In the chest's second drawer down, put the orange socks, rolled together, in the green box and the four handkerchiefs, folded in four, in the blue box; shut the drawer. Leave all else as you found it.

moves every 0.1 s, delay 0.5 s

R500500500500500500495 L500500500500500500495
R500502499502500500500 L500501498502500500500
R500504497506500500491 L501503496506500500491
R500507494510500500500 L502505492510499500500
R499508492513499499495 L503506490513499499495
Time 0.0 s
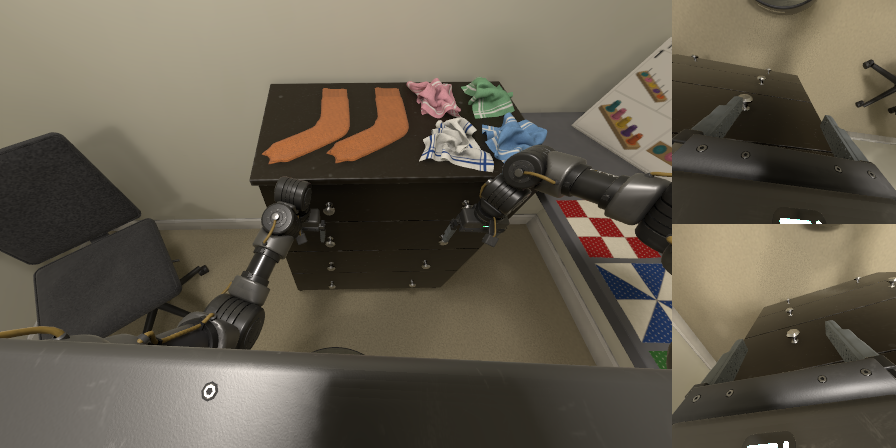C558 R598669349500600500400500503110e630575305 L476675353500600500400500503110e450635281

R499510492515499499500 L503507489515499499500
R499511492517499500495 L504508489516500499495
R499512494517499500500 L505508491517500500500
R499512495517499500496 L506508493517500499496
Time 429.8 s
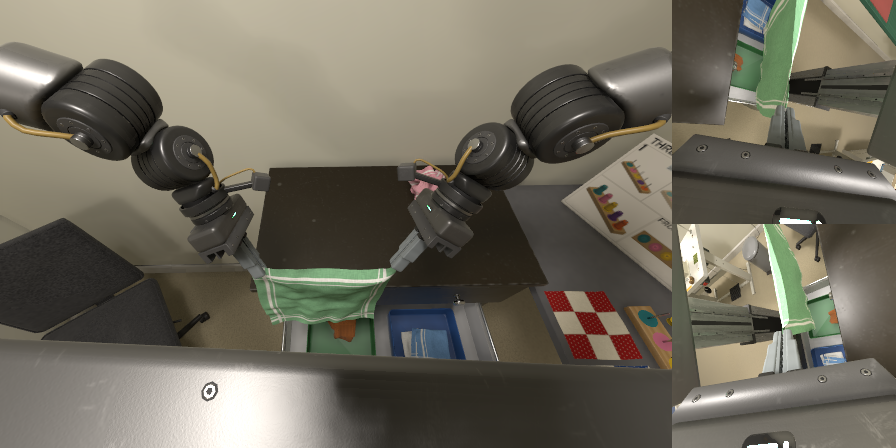C558 R527607299451578462498542591001e616520315 L469609296538584462502458409002e386522318

R499518516507500500500 L499519516507500500500
R499515526511500500500 L499515527511500500500
R500514534514500500500 L500514535514500500500e500508501
R500513542516500500500e501511501 L500513543516500500500e497513499
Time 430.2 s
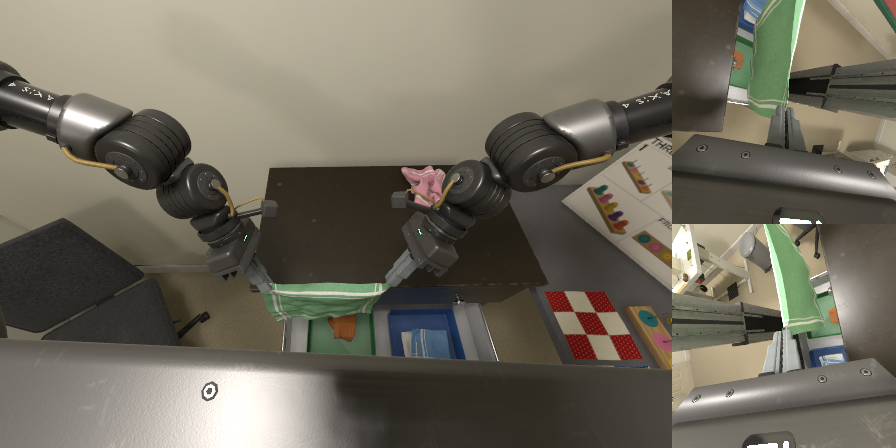C558 R528622298451579463497542591001e615532319 L469625295538584462502458409002e388533322

R499512545516500500500e502513501 L499513546516499500500
R499511546516501500500 L499512547516499501500
R499511545515500500500 L499511547516500501500
R499512541513500500500 L499511543514500500500
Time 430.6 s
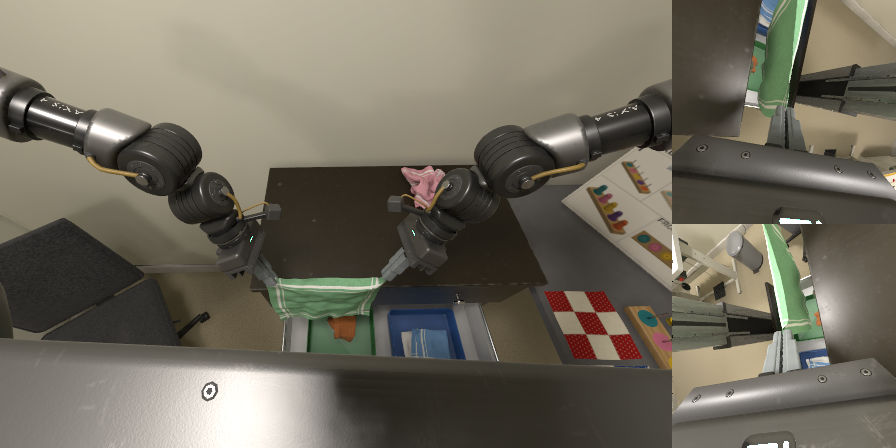C558 R527628307451583473497529596001e614536321 L469631305538588473502470405002e389537324

R499512539511500500500 L499512540511500500500
R499512536509501500500 L500513537509499500500
R499514536508501500500 L500514536508500500500e506508504
R500515535507500500500e492510505 L500514535507500500500e506509504
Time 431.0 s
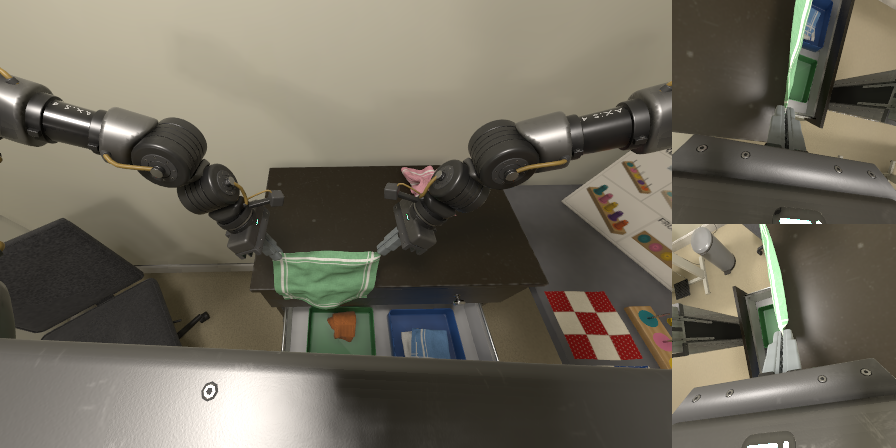C558 R527633325450586491497509600001e614540321 L469635323538592493502491400002e389540324

R500515536506500500500e491509505 L499514536506500500500e507509505
R500514536506500501500e490510506 L499515537506499500500e508511504
R499515536506500500500 L499516537506500500500e508511505
R499515536506500500500 L500514537506500500500
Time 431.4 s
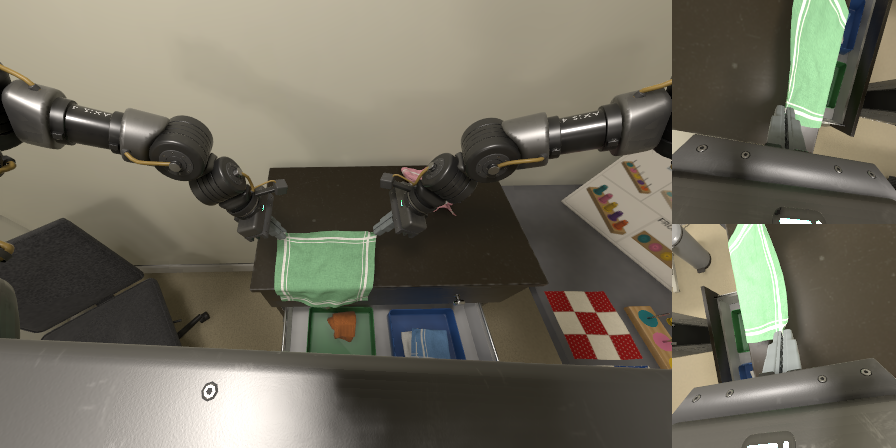C558 R526638340450587502497496600001e612544323 L468641338538593505502504400002e390544325

R499515536505500500500 L500514536506500500500
R500514535505501500500 L499514535505499500500
R500513533505500500500 L500514533505500500500
R500513530505500500500 L499512531505500500500
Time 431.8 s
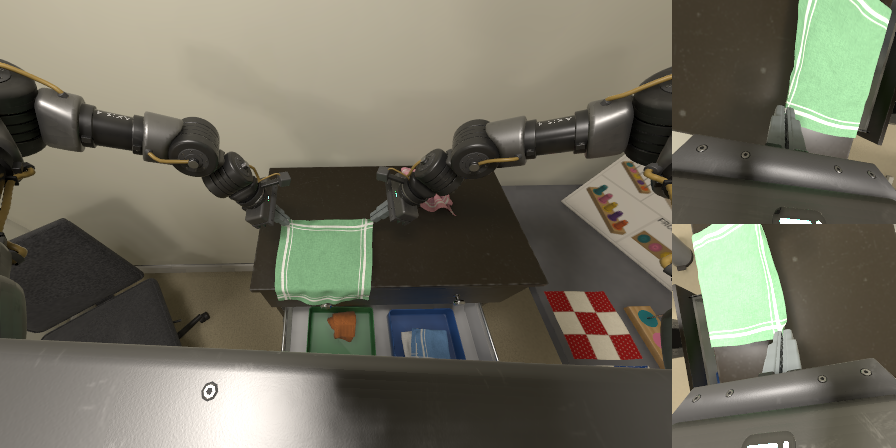C558 R526644354450586509497488599001e607548325 L468647353537592512502512401002e393548327

R500513528504500500500 L500512529504500500500
R500511526504501500500 L499511527504499500500
R499510524504501500500 L500510524504500500500
R500508521503500500500 L500508520
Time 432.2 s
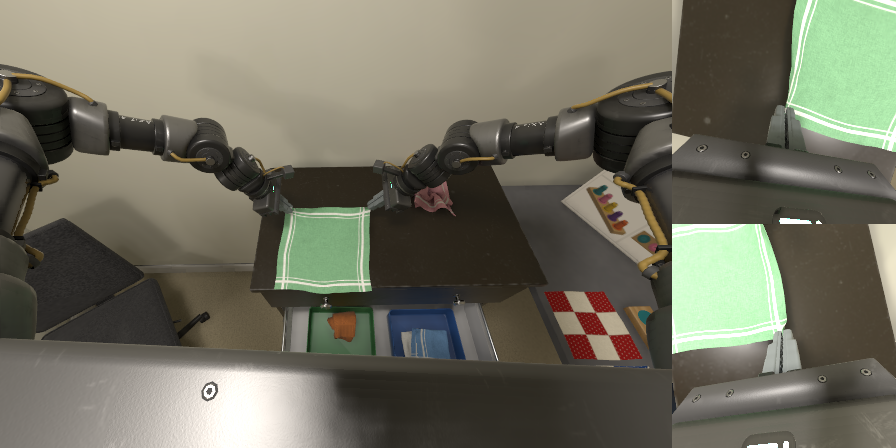C558 R526651370450585515497481598001e602554327 L467653369537591519502519402002e397553329

R500507517502500500500 L499506517502500500500
R500503510502500500500 L499504510
hold
L500499500501500500500
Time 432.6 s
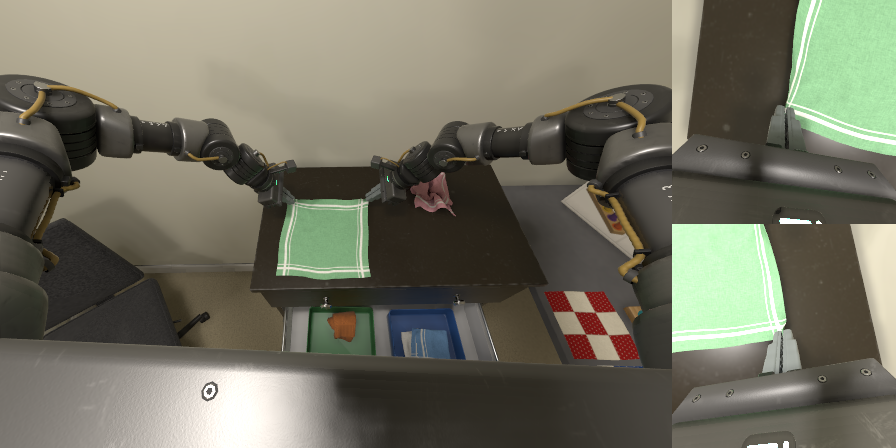C558 R525655379450584519497476597001e596559329 L467657378537590523502524403002e402558330

L500499499
R500500500
hold
hold
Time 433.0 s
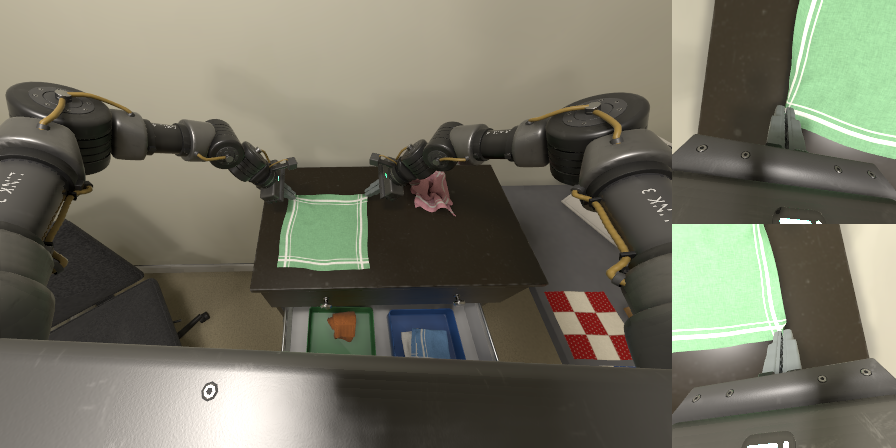C558 R525657384450584521497474597001e593561329 L467659382537590524502525403002e404560331

hold
R499496494498501500500 L499496496498500500500
R498492489495501500500 L498492491495501500500
R497487485492501500500 L497487487492501500500
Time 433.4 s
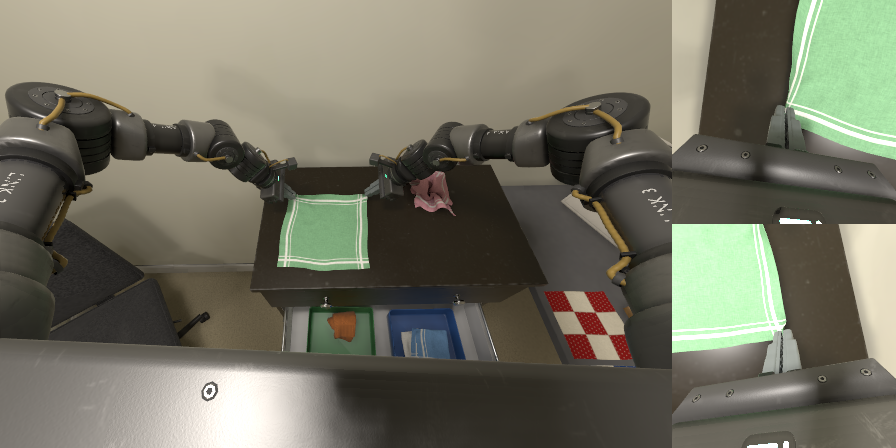C558 R525657384450584521497474597001e593561329 L467659382537589525502526403002e404560331

R497485482491502500500 L496486483490502501500
R496484479491502501500 L496484482491502501500
R497483478492501501500 L497483481492501500500
R498483478495501500500 L498482481495501500500
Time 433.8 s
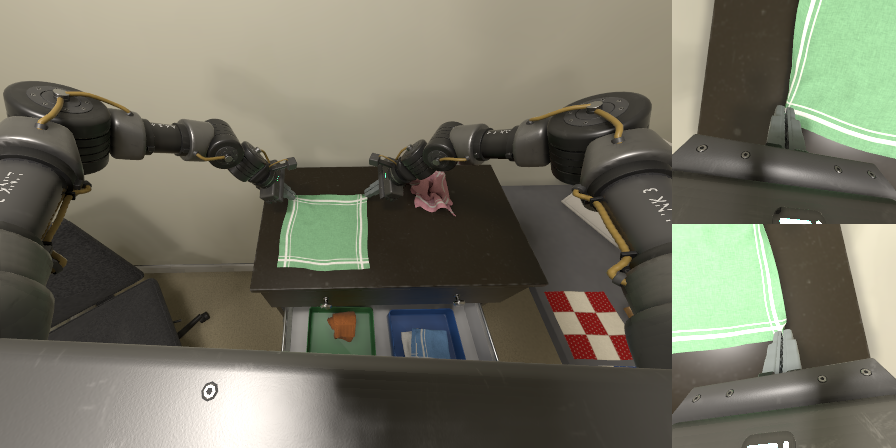C558 R525655382450584519498477597001e594560329 L467658381538590522502523403002e403558331

R498482478497500500500 L499482480
R499481478499500500500 L499480479499500500500e488481495
R500479477 L499480477
R500480476 L500480476
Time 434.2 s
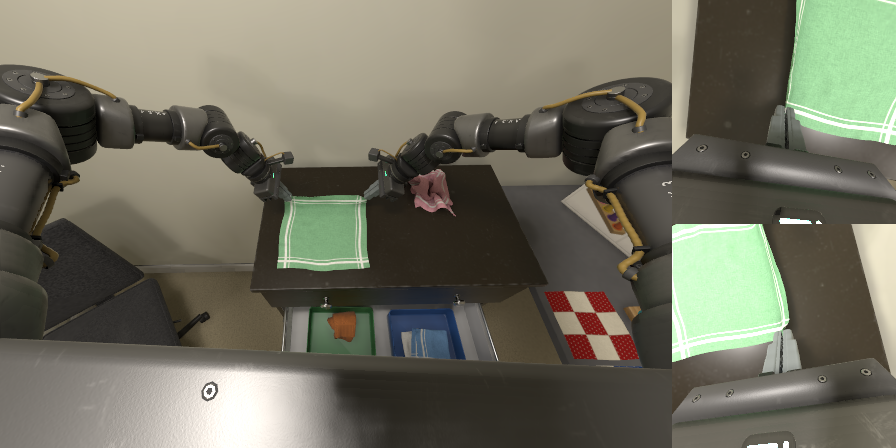C558 R524649374450586510500489599001e596555329 L465652374537592511500511401002e401553331

R500485474 L500485474
R499490475 L500489474
R499496474501500500500e510495495 L500497474501501500500
R499503474504500500500e508498496 L500503474504500500500
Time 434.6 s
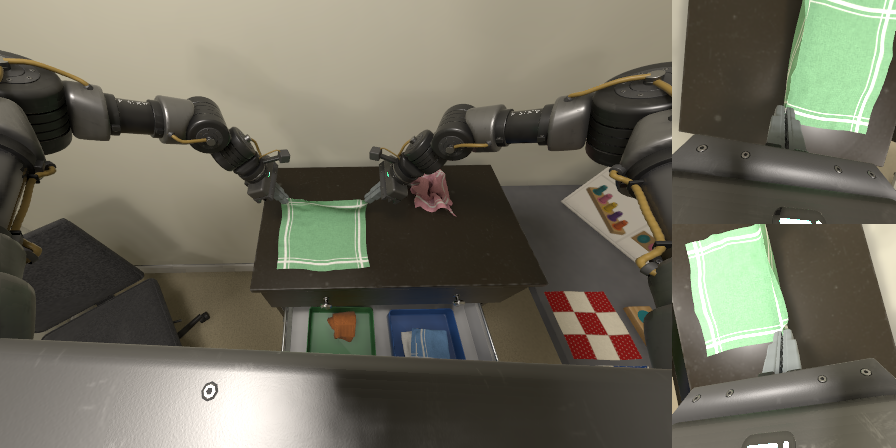C558 R523642365450586508501491600001e602549327 L465644366537592509500509400002e397546329

R500508473507500500500e511503495 L500508474507500500500
R500510474509500500500e511510495 L499510475509500500500
R500513474510500500500 L499513475510501500500
R500514477510500500500 L500514477510500500500
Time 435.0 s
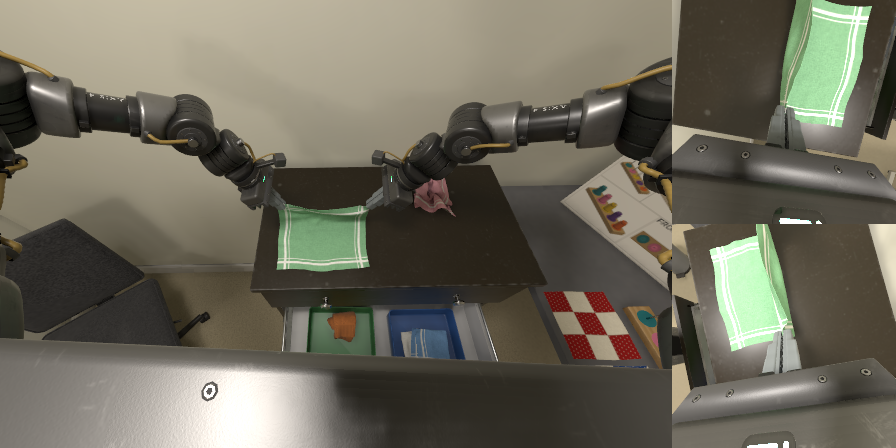C558 R523637355450586509501490600001e606545325 L465640356537592509500510400002e391543326

R499517478510500500500 L501516479511500499500
R500520480511500500500 L500520481511500499500
R500522481511500500500 L499522482511500500500
R500520484510500500500 L499520484510500500500e489538487
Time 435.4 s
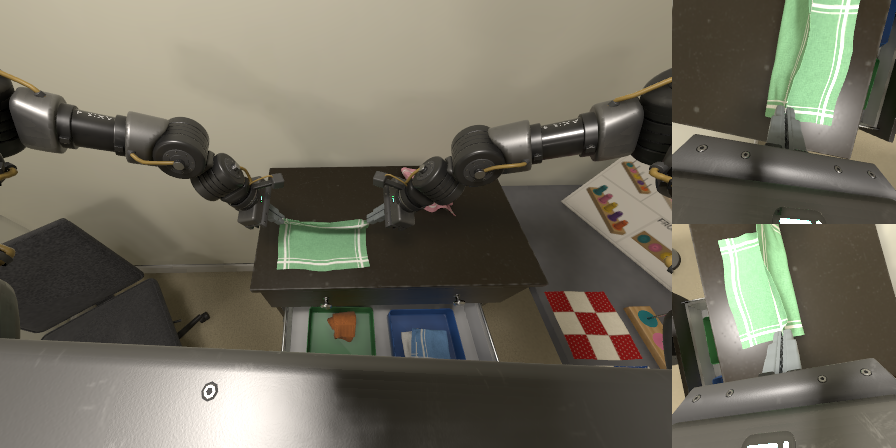C558 R523641344450584520501477597001e610548324 L465644345537590521499523403002e387547323

R500517486508500500500 L500516487508500500500e487536485
R500514489506500500500e507528490 L500513490506500500500e490529486
R499512490505500500500e509530487 L500512491506500500500e493523489
R499511492505500500500e508528487 L500511491505500499500
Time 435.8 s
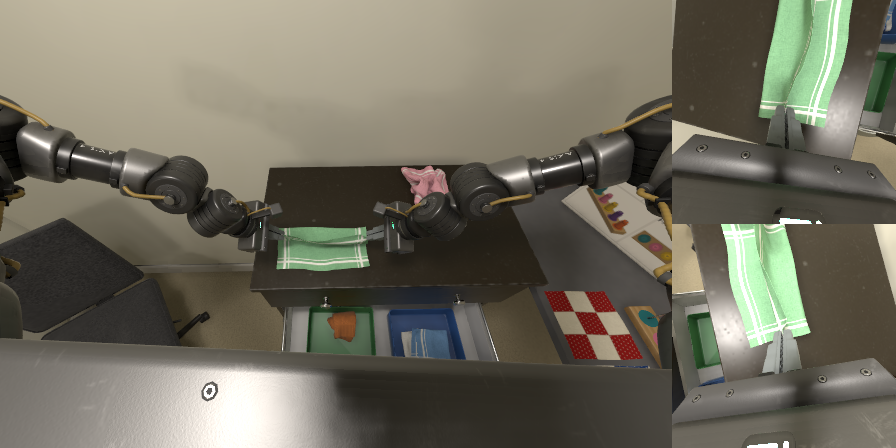C558 R523648337450581531501465594001e613559321 L465650338538587532500535406002e383557321

R500510492505500500500e506523489 L500510492504500499500
R500508493504500500500e503518491 L500508493503500500500
R500508494503500500500e504516491 L500508494503500500500
R500506495502500500500 L500506495503500500500
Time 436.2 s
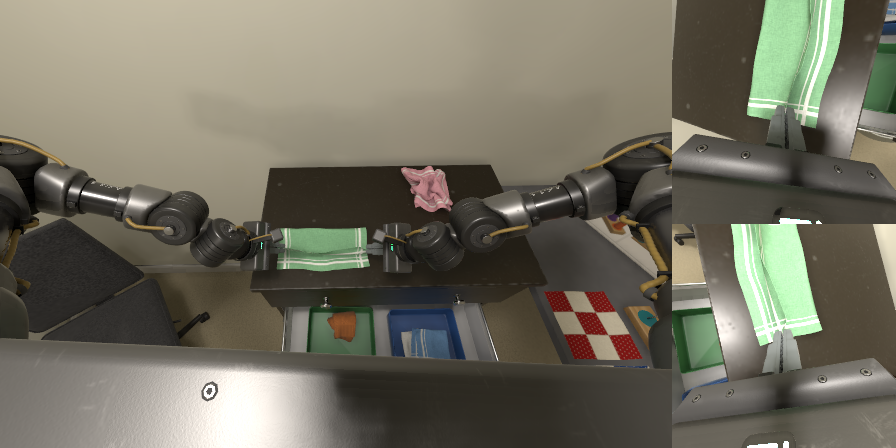C558 R523655332450578538501457590001e616571318 L465657334537583541499544410002e380570316

R501506496502500500500 L499505496
L500503498502500500500
L500501499
hold
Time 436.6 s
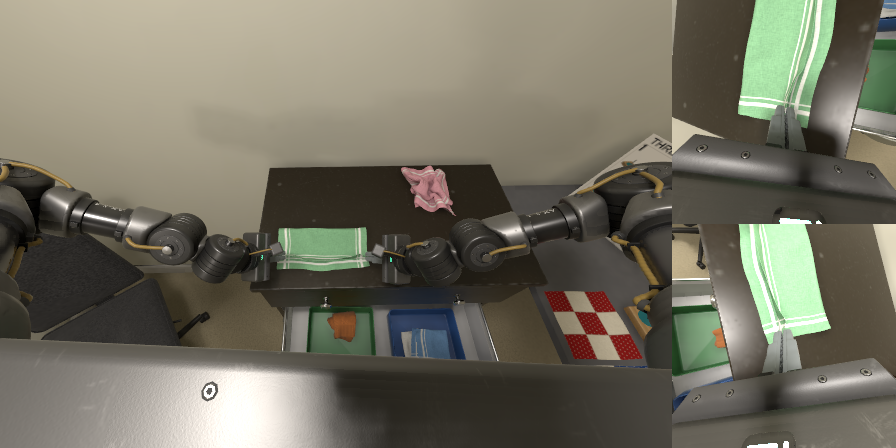C558 R523658329450576542500452588001e618579314 L465660331537581544500548412002e378576312

hold
hold
R500500499 L500500499
R499501499 L500500498
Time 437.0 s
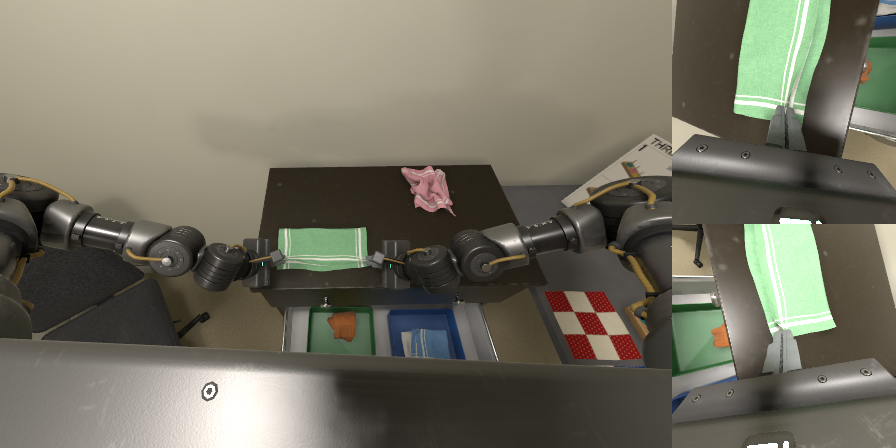C558 R523660328450575543500450587001e619582312 L465662330537580547500550414002e377580309

R499502499 L500500497
R500503499 L500500497
R500503498 L500501496
R500503498 L500501496
R500502499 L499500497
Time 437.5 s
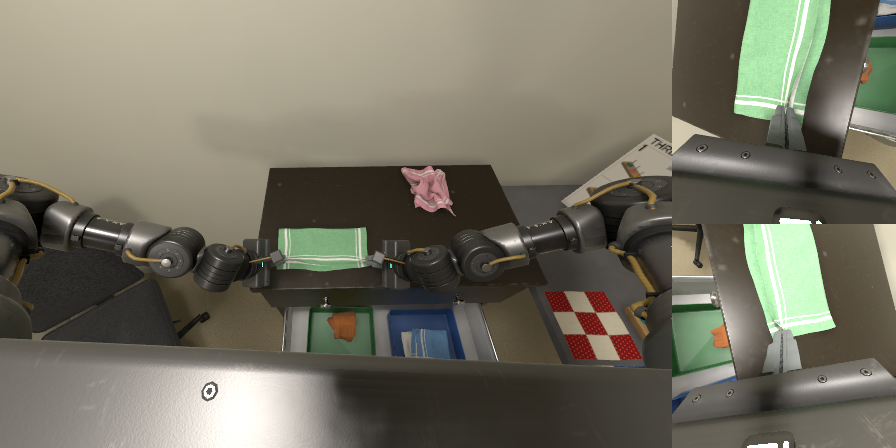C558 R523660328450575543500450587001e619582312 L465662329537580546500550414002e376580309

R500502499 L499500498
hold
hold
hold
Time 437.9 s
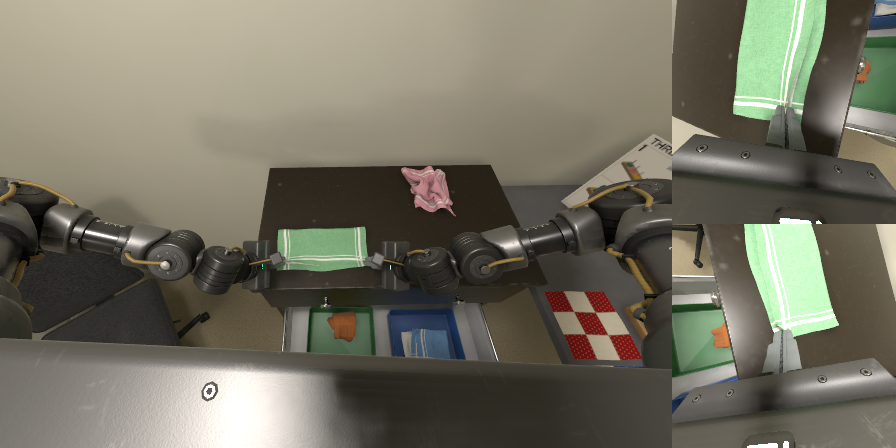C558 R523661327450575543500450587001e619583311 L465662328537580546500550414002e376581308

R500499500500500500512 L500499500500500500512
hold
hold
R500500500
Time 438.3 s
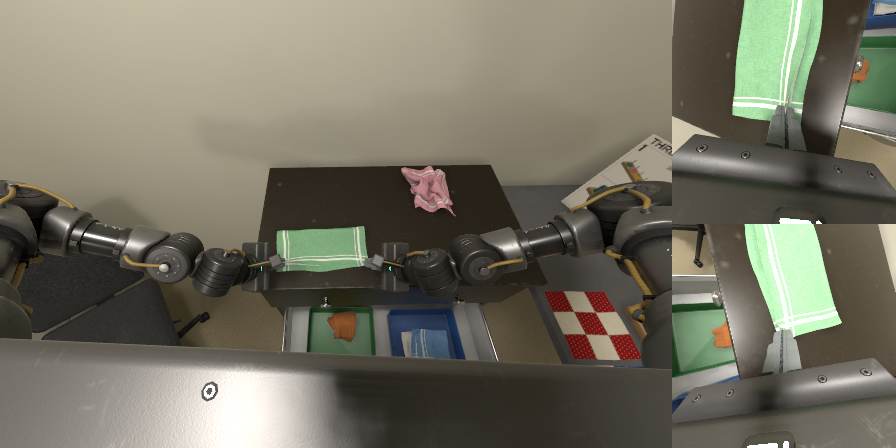C558 R523662327450575543500450587001e619584311 L464662327537580546500550414002e376581308

hold
hold
hold
hold
hold
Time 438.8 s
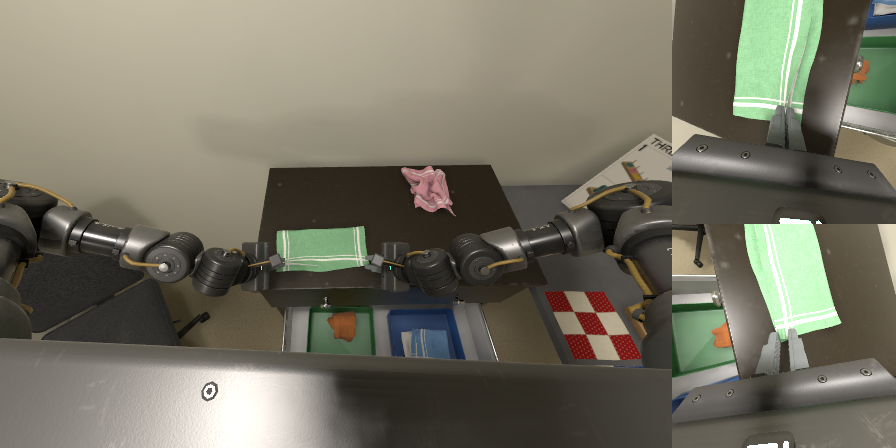C558 R523662327450575543500450587013e619583311 L464662327537580546500550413002e376581308

hold
R501498498 L499498498
R502496496 L498496496
R503494494 L497494494
R504493493 L496492492
R505493492 L495491492
R505492492 L495491492
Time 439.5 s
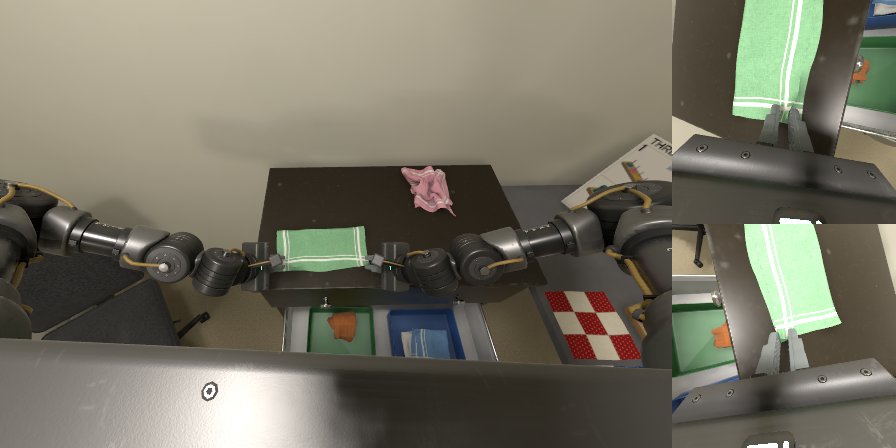C558 R523661327450575543500450587013e619583311 L464662327537580546500550414014e375581308

R505492493 L495492493
R505492494 L497492493
R506493496 L498492496
R506493498500501500504 L499493498499500500503
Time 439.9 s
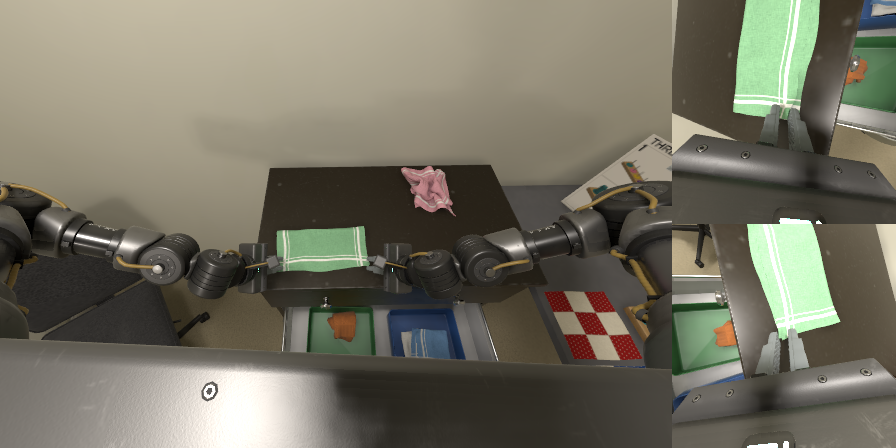C558 R524659325450575543500450587013e621582310 L463659325538580546500550414014e373580306

R507493500499502500500 L500494500499499500500
R508493500498502501504 L503495501498498499504
R509494501497503502500 L504495501497496499500
R510494501496505502500 L505495503497495499500
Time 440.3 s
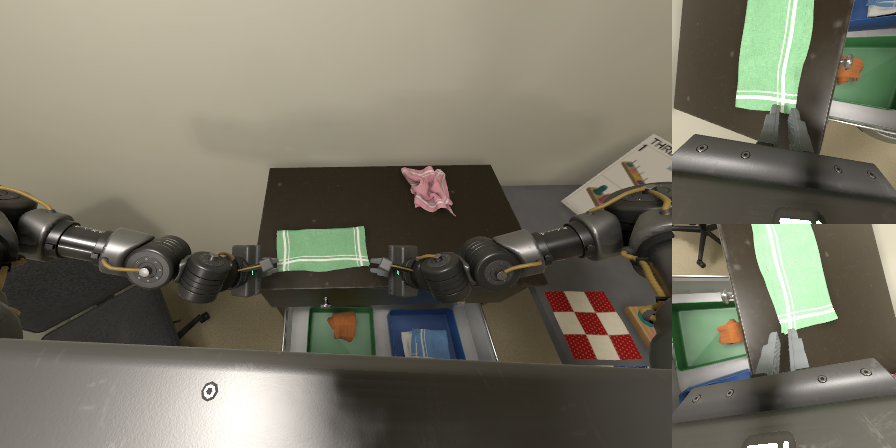C558 R526656322450575543500450587013e624581308 L461656322538580546500550414014e371578304

R510494503494507502500 L507495503496493499500
R510493503493508502504 L507495504495492499503
R511493503492509503500 L508495505494491499500e536476532
R512494503491509503500e506486499 L508496506493490499500e536479529
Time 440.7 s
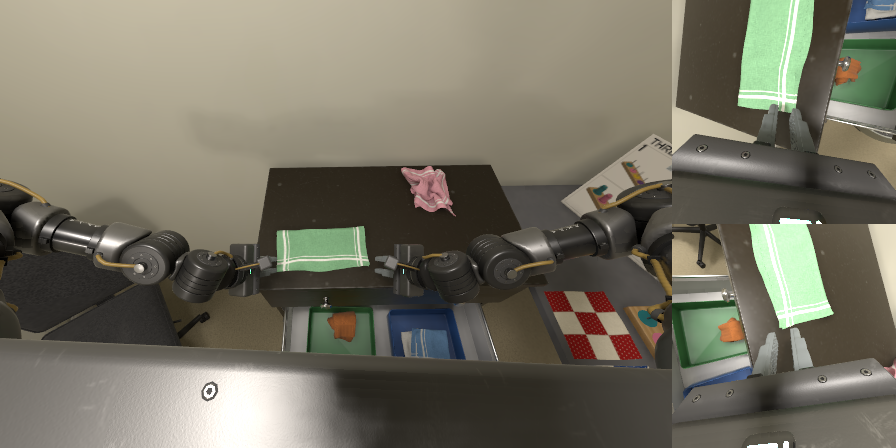C558 R530653322450575543504452588019e627578307 L462653322537581545503548412018e373575308

R513494504490510503500 L510496506492489499500e538481527
R513494505490512503505 L511496506492488498503e537480524
R513494504489513504500 L512496506492486498500e541479524
R512494504489513504500 L511496506491486498500
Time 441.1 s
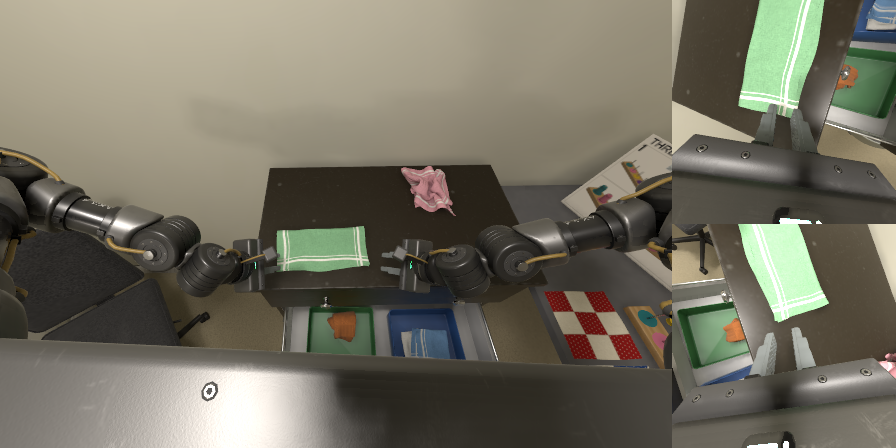C558 R534650323453578541514460591023e628571309 L465651324534583544512542410021e383567319

R513493505488513504500 L512496507490485498500
R513494505488514504504 L512496507490485498503
R513494505487514505500 L514496506490485498500
R513494505487515505500 L514496506490485498500
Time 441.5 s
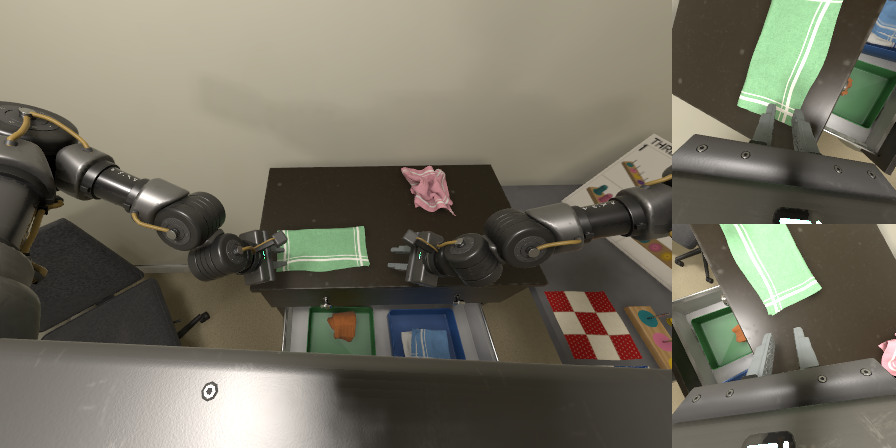C558 R538648325455581538528472592028e630564309 L468650326530586541525534409024e397560328

R513494505487515505500 L515496507490485498500
R513494505487515505504 L514497507490485497504
R513494505487514504500 L514497507490485497500
R512494505487514504500 L514497506490485497500
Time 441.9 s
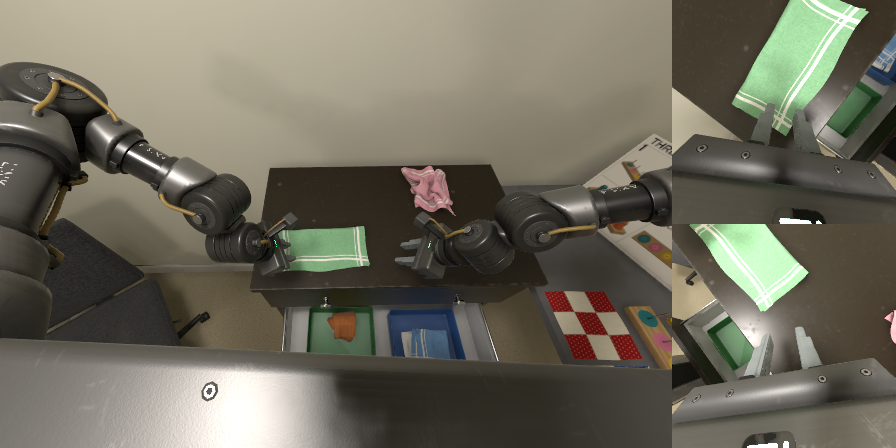C558 R543646327457584533546489588032e632557308 L473648329525590535544521413027e409551334

R512494505487514504500 L515496507490485498500
R512495505487515505505 L514496507491485498503
R512495505488514505500 L514496506491485498500
R511495504489513504500e504492495 L513497506491486497500
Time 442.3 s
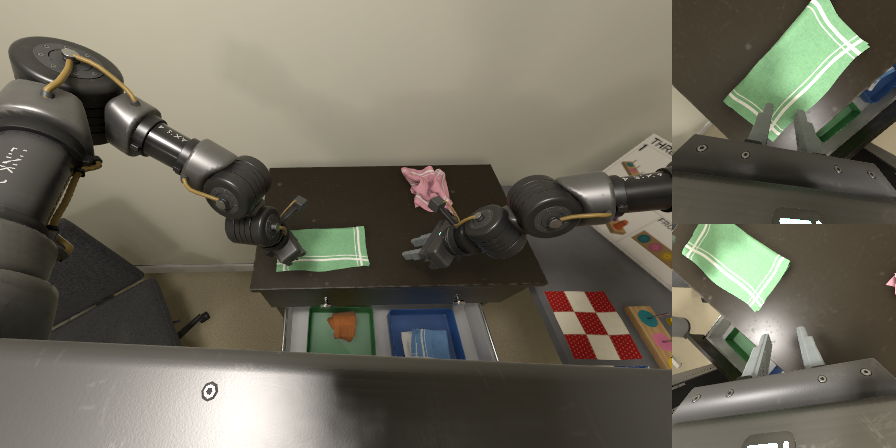C558 R549643329457586526563509577036e635552306 L479647331522594527562508422031e416548335

R510495504489513504500e504492495 L513497506491487497500e506498501
R509495504489512504504 L512497506492488498503e507498501
R508496504490511503500 L511497505493489498500e507498501
R509497504491510503500 L510498504493489498500
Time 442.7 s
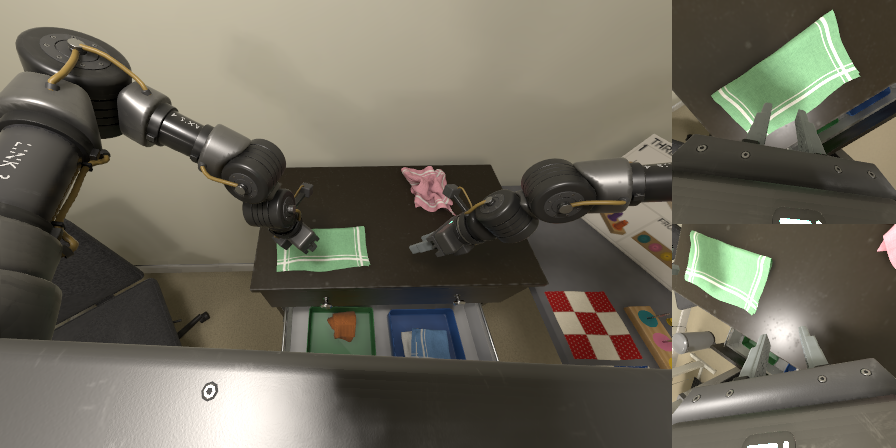C558 R553641331456588519576525560041e637549303 L484645334520596519577496436034e420546336

R508496503492509503500 L510498504494490498500
R507496503493508503505 L509497504494492499503
R505496502494507502500 L507498502495493499500
R505497502495506502500 L506498502496494499500
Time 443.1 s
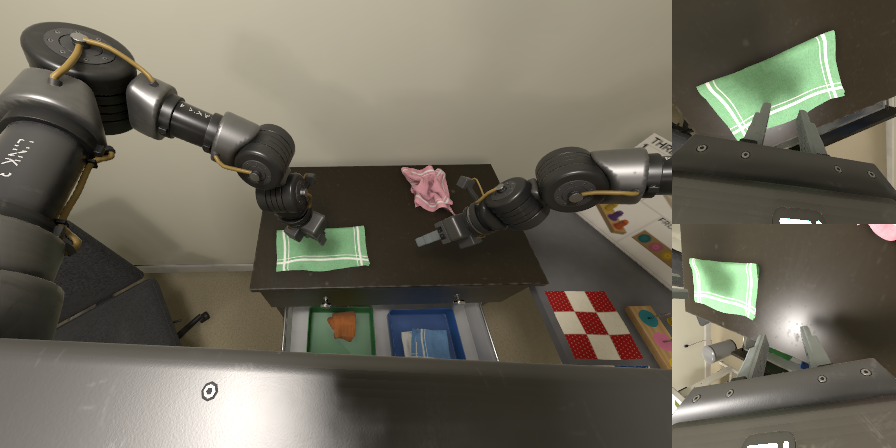C558 R558639333454588513584538539045e639547301 L490644337521597510588486454037e423545337

R503498501497504501500
L501500501
hold
hold
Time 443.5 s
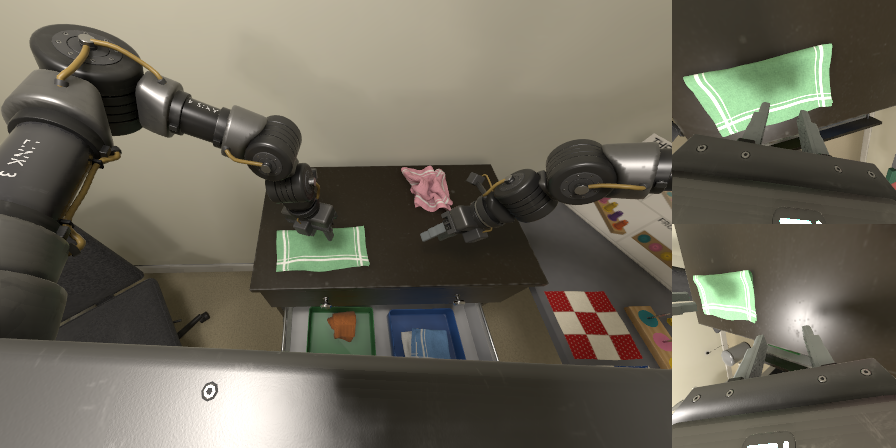C558 R560638334452587510586544526050e641546299 L493643338522597505592481465040e424546337

hold
L508503500500496502500
L517507500499492505500
L528511500498489508500
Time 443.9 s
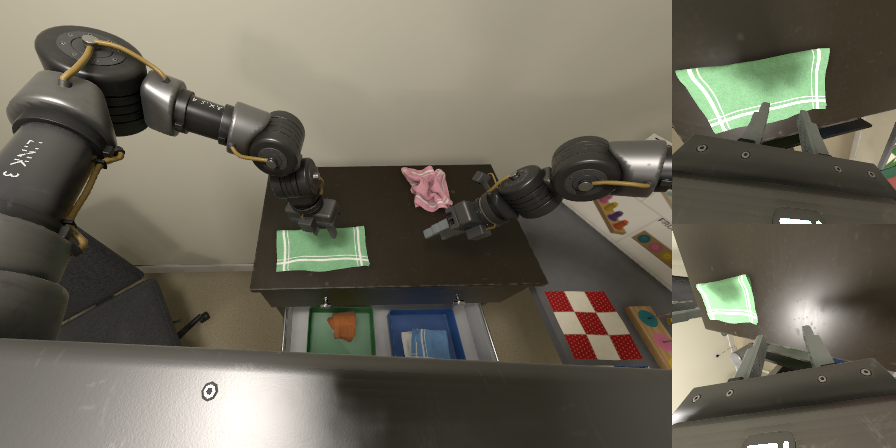C558 R562637334451587509586546521050e641546299 L495643339523597504593479470040e425546337

L532513501498487510500
L535515501498485511500
L533516500498485511500
L528516500498488509500
L521515500499491507500
